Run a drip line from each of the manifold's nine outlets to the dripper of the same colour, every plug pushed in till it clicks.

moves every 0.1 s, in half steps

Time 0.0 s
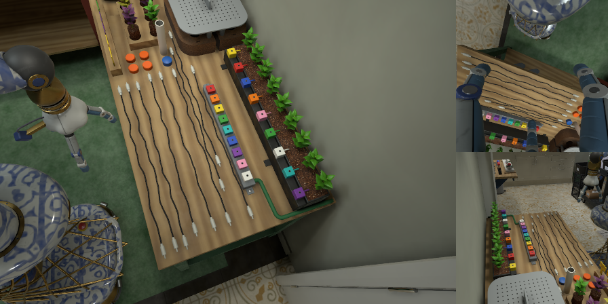C565 R426663333500600500476500597142t500418647i571541647m429541647e366580283

R500502500
B503502502
B510507506
B520514511
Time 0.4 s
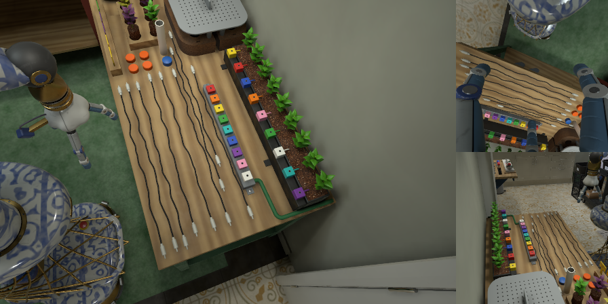C565 R427663336500600501475500597142t500418647i571541647m429541647e367580285

B529520515
B536524519
B540527521
B541529522
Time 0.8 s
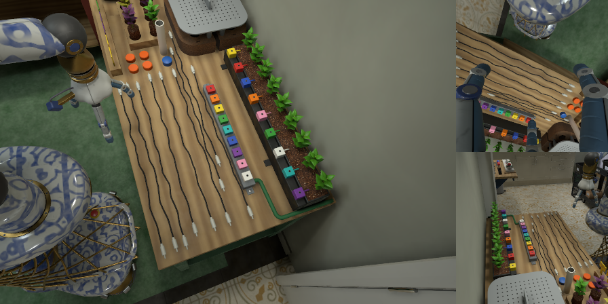C565 R437663355500600500470500595142t500418647i571541647m429541647e378580299

B539528522
B535525520
B530520516
B522515511
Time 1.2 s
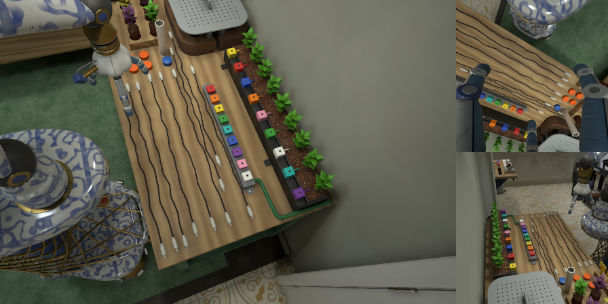C565 R443663372500600500465500594142t500418647i571541647m429541647e390580315

B512508506
hold
hold
hold
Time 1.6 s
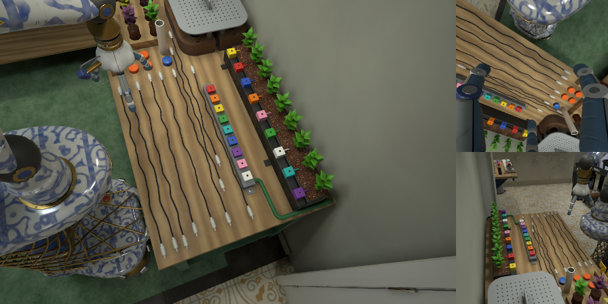C565 R444663376500600500464500593142t500418647i571541647m429541647e392580318

hold
hold
hold
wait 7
R516508489500504500500t500503500i498499500m502499500
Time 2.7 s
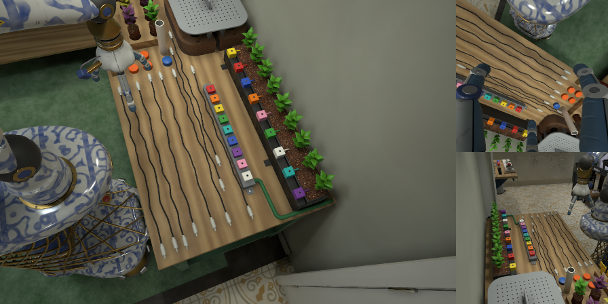C565 R445664376500600500464500593142t500418647i571541647m429541647e392580318

R532514477500510500500t500508500i493496500m507496500
R544520468500516500500t500512500i490494500m510494500
R550524462500520500500t500510500i491495500m509495500
R554524460500526500500t500508500i491495500m509495500
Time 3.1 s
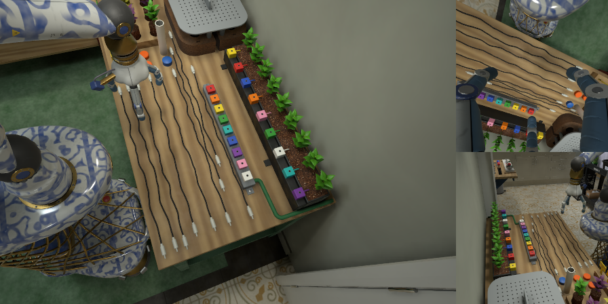C565 R455668368499600501477499597122t500431647i560535647m440535647e395580320

R554524460498530499500t500506500i491495500m509495500
R554524460498532499500t500505500i491495500m509495500
R554524460501532498500t500506500i491495500m509495500
R555524459501530498500t500507500i491495500m509495500
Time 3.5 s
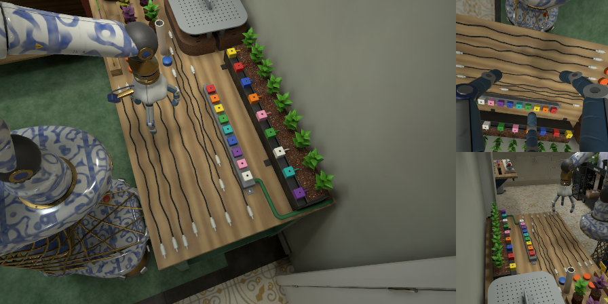C565 R467672360499600501500499600101t500438647i549529647m451529647e401581323

R554524460498528499500t500507500i491494500m509494500
R554526460498528499500t500508500i490494500m510494500
R554524460498530499500t500508500i490494496m510494496
R554524460498528499500t500508500i490494492m510494492
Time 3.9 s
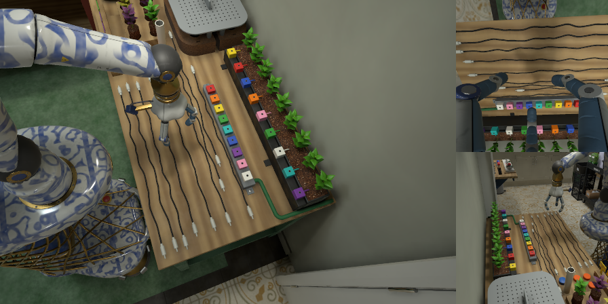C565 R479677351499600500522500597076t500448647i537521645m463521645e409583326

R554524460501528498500t500508500i489494488m511494488
R554524460501526498500t500510496i490494489m510494489
R555524459498526499500t500511491i491495493m509495493
R556524462498526499500t500512488i491495497m509495497
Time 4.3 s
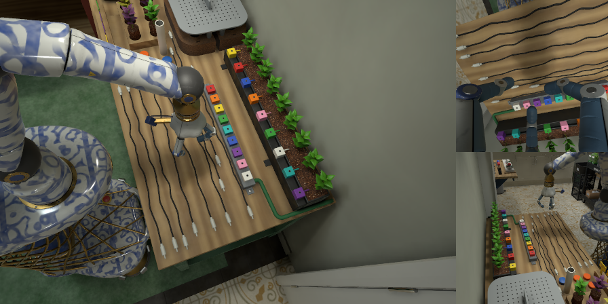C565 R491682343499600500541500591048t500461641i525514633m475514633e419586328

R554524460498524499500t500512489i495497499m505497499
R553524459500524497500t500510494i495497500m505497500
R554524460501524498500t500507497i497498500m503498500
R554524460500524500500t500505499
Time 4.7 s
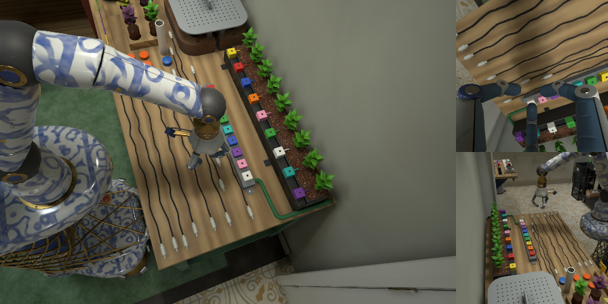C565 R502686335500600500556500583033t500472633i520511633m480511633e429590329

R555526459498524499500t500505500
R554526460500522497500t500505500
R554524460501522498500t500503500i498499499m502499499
R554524460500522500500t500505498i494497497m506497497
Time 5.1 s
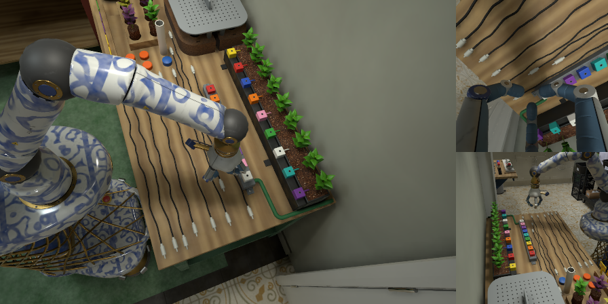C565 R516692325499600500571500571026t500478632i518510632m482510632e440597328

R554524460498520499500t500501499i498499499m502499499
R553524462500520497500t500500501i501501501m499501501
R554524460500520497500
R554528460501518498500
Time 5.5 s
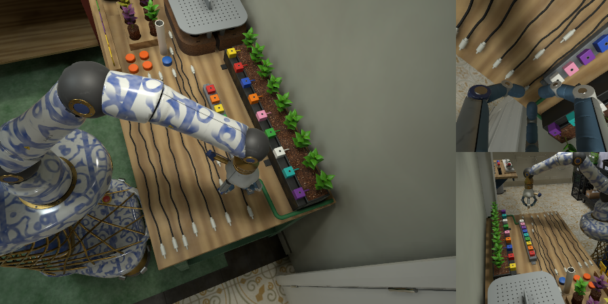C565 R528697317499600500581500559025t500479633i517510632m483510632e451606326

R551532461500518500500
R546540464498518499500
R543548469500518497500
R533556475500518497500
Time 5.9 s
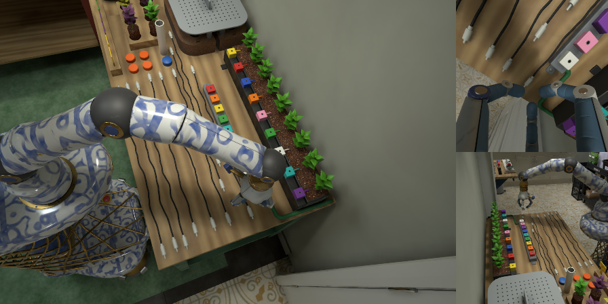C565 R538706310499600500588501548025t500479633i518510633m482510633e461618322

R527564480500516497500
R518568489501514498500
R509568494500512500500
R502556497498508499500
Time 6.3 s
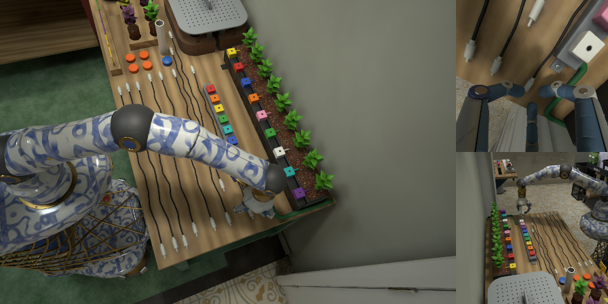C565 R541720307499600500592501538025t500479633i518510633m482510633e467628321

R500540500500504497500
R498520499
hold
hold
hold
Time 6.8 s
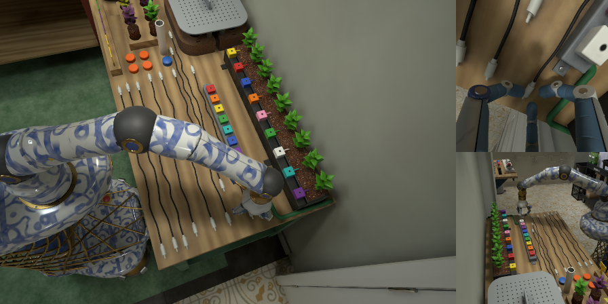C565 R541723307500600500593500537025t500479633i518510633m482510633e467630321

R498510509500502500500e499500514
R495518516500504500500
R498526513
R500530503
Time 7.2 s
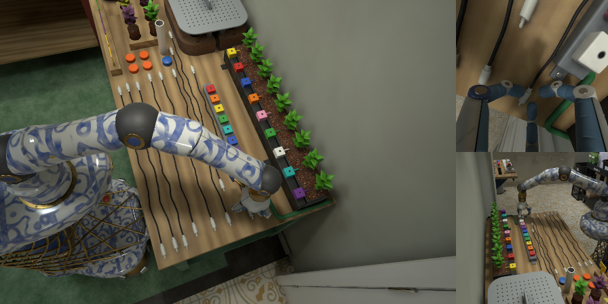C565 R540727310500600500593500536025t500479633i518510633m482510633e468631323

R502526501
R500520500
R500512500
hold
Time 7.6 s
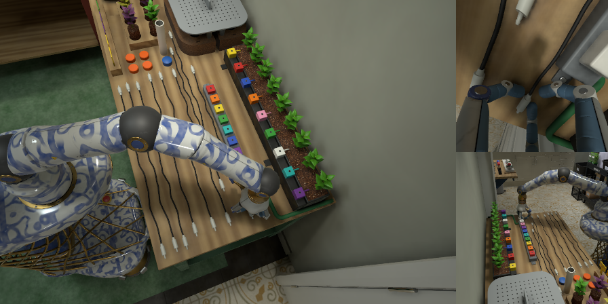C565 R541730310500600500593500536025t500479633i518510632m482510632e469634323

Ri501500500m499500500
hold
Rt500503500i498499500m502499500
Rt500505500i496498500m504498500
hold
Rt500504501i496498501m504498501
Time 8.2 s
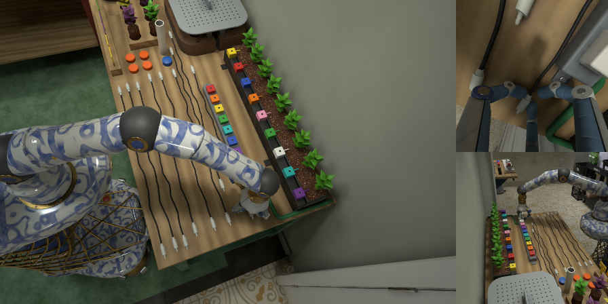C565 R541730310500600500593500536018t500483632i515509632m485509632e469634323

Rt500503501i496498501m504498501
Rt500498500i496498500m499500500
Ri496497500m499500500
Ri496497500
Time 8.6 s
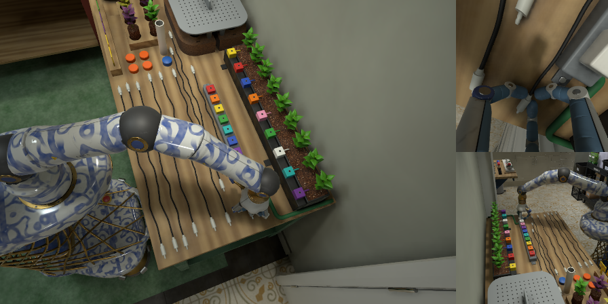C565 R541730310500600500593500536014t500484632i511507632m486508632e469634323

Ri496498500
Ri496498501
Ri496498501
Ri496498501
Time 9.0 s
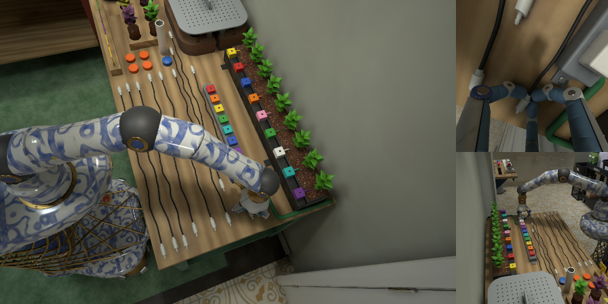C565 R541730310500600500593500536012t500482632i506504632m486508632e469634323

Rt500508496i492495493m510494494
Rt500516491i484490483m519489485
Rt500521485i479487474m525486476
R500494500t500516490i482489481m517489485
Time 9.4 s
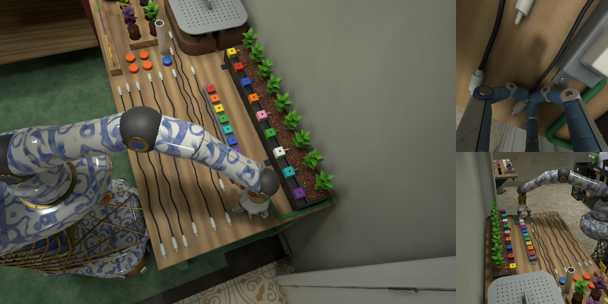C565 R541731310500600500593500536002t500486630i503503630m492505629e469634323

R500482500t500513492i485490485m514491488
R500464500
R500450500501502498500t500514492i484489485
R498442499508510493500m515490487
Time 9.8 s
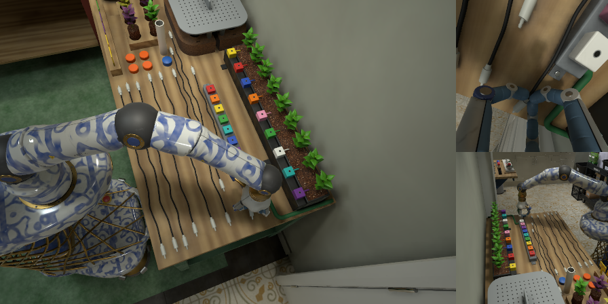C565 R541725310501600500593499536002t500486631i503503631m492506630e467629323

R497442498513518485500
R497440498523526479500t500514491i483489484
R497442500528530476500
R497442500531532478500t500515490i482488482m516489485
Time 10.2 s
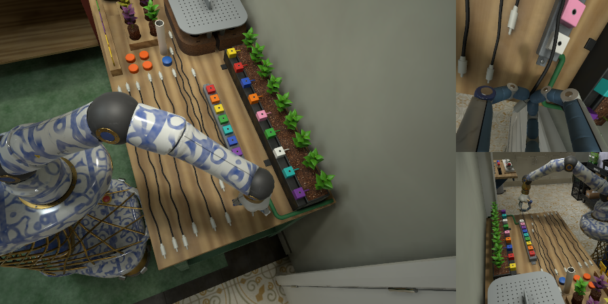C565 R541710310517598514597481516002t500487632i503503631m493506631e459615318

R496442505534532481500
R494446511536530482500
R492452521537528483500t500517488i480486478m519488481
R492462534541528485500t500519486i478485475m521487478
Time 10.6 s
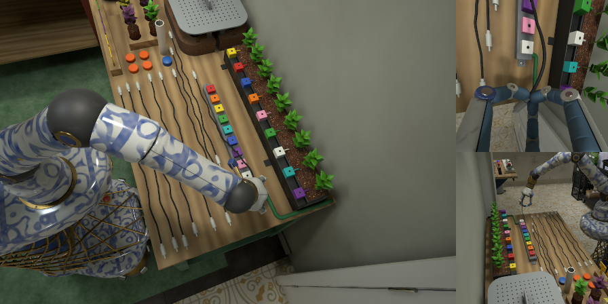C565 R540699312533589530594468491002t500487632i503503631m493506631e450604311

R491474546541526488500t500520485i477485473m521486477
R491492553544524491500
R493506557546522492500e489496474
R500520554548520493500m522486477
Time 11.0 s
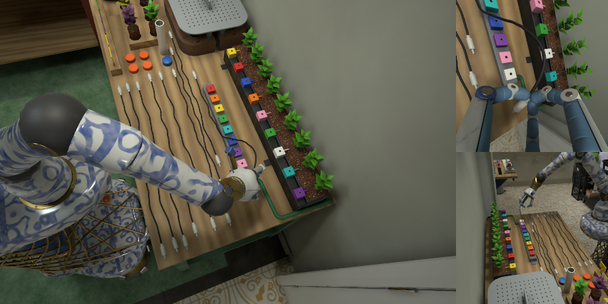C565 R539694324549571551586470459002t500488631i503504631m493506631e445601305

R505530554549518494500
R513538547550516497500
R517542540548514498500
R517538530543512499500i476484473
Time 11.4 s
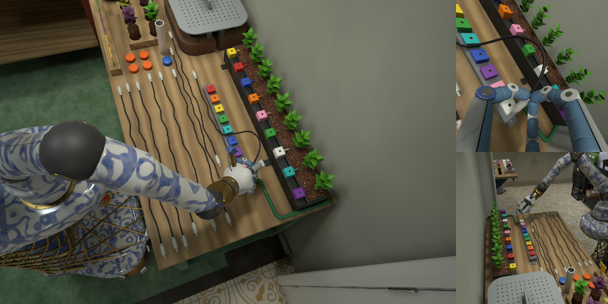C565 R541699334557552564580484442001t500488632i503504632m493506631e451610297

R513528520536508499500
R506516509521504498500
Rt500519486i477485475m521486478
Rt500515490i481487481m517489484
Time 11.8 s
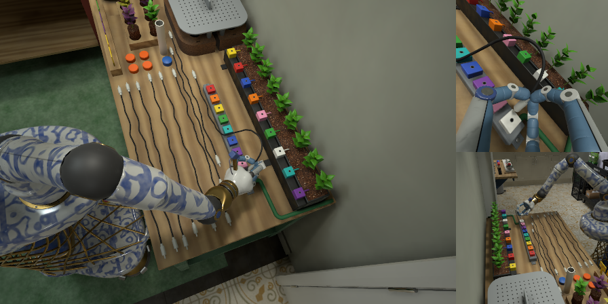C565 R543703338561537570576496436001t500488632i503504632m493506631e456616293

Ri482487482m516489485
Rm516489484
hold
R500504500
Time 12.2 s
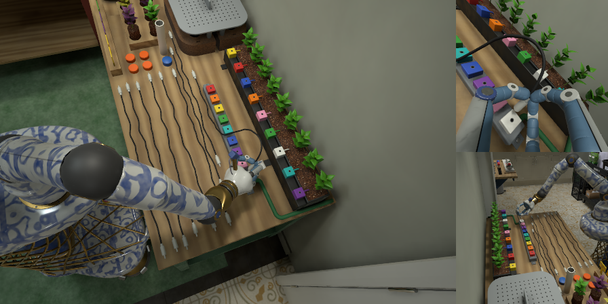C565 R543703338561537570576496436002t500488632i503504632m493506632e456616293

hold
R499504502
hold
hold
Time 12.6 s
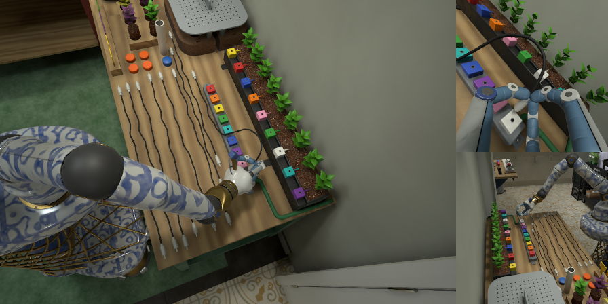C565 R543704338561537570577496436002t500488632i503504632m493506632e456617293

hold
R498508496496496495500
R496514492491494488500
R497516490490494487500
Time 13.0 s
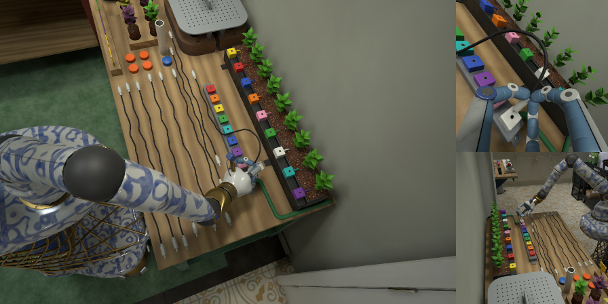C565 R543705337561537570578491438002t500488632i503504632m493506632e456618292

R496514492490494490500
R496514495493496492500
R498512499
R500512500
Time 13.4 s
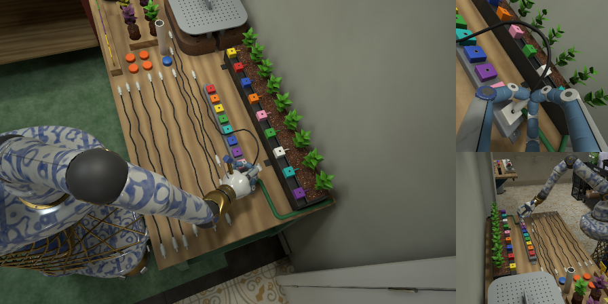C565 R542708336561537570579484441002t500488632i503504632m493506632e457619291

R500510500
R496508495
R493504492
R492504491t500516489i480487480m517488483
